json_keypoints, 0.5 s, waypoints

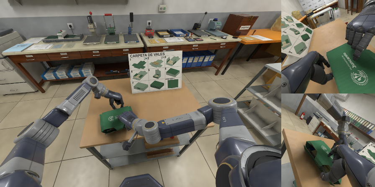R 427 44 43, 31 24 -92, 72 56 39, 40, tips 15 9 124, 15 84 126, 6 44 74, -10 40 66, -22 39 60. L 553 75 31, -26 -5 -97, -22 98 0, 10, tips 15 -29 124, 15 -64 125, 7 -44 74, -10 -40 66, -22 -39 60. Base. Camera 115 -12 585, 70 -10 -70, -14 -99 0
{"right": {"points": [389.2, 15.1, 153.5, 405.0, 27.5, 31.5, 448.2, 61.1, 55.1], "thumb": [15.0, 9.0, 124.1], "index": [14.9, 83.7, 126.2], "middle": [6.2, 43.6, 74.5], "ring": [-10.0, 40.4, 66.2], "little": [-21.5, 39.0, 59.5]}, "left": {"points": [584.1, 81.2, 147.3, 550.0, 89.3, 31.5, 556.5, 60.2, 31.4], "thumb": [14.9, -29.1, 124.4], "index": [15.3, -64.1, 124.9], "middle": [6.5, -43.7, 74.1], "ring": [-9.9, -39.9, 65.6], "little": [-21.6, -38.8, 59.6]}, "base": [0.0, 0.0, 0.000]}

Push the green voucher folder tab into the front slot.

{"right": {"points": [382.4, 5.1, 150.2, 411.4, 28.0, 32.3, 451.2, 59.0, 62.8], "thumb": [14.9, 10.0, 123.8], "index": [14.9, 83.7, 125.2], "ring": [-10.0, 40.3, 66.4], "little": [-21.4, 39.0, 59.8]}, "left": {"points": [583.2, 80.7, 146.6, 549.1, 88.9, 30.8, 555.6, 59.6, 30.7], "thumb": [15.8, -28.7, 124.4], "index": [15.1, -64.5, 124.9], "middle": [6.5, -43.6, 74.1], "ring": [-9.9, -40.0, 66.1], "little": [-21.2, -38.9, 59.7]}, "base": [-0.1, 0.2, 0.000]}
